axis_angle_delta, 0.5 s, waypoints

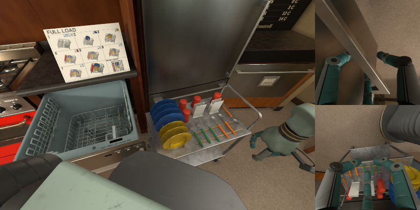R 402 -290 440, 0 0 -100, 0 100 0, 34, tips 0 -25 146, 22 12 146, -21 12 147. L -13 534 296, 18 14 -97, -77 -59 -23, 52, tips 0 34 146, 30 -16 147, -30 -16 147. Base. Head 20 48. Camera 96 27 919, 63 23 -74, 34 -94 0

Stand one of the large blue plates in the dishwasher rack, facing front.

right position: 0.0 0.0 0.0; rotation: -0.98 0.17 0.10 0.1; gripper: 3.4; thumb: 0.0 0.0 0.0; index: 0.0 0.0 0.1; middle: 0.0 0.0 0.0
left position: -0.6 -0.1 8.2; rotation: 0.65 -0.76 0.02 2.5; gripper: 5.0; thumb: 0.0 -0.1 0.0; index: 0.0 0.0 0.0; middle: 0.0 0.0 0.0
base: 0.0 0.0 0.0
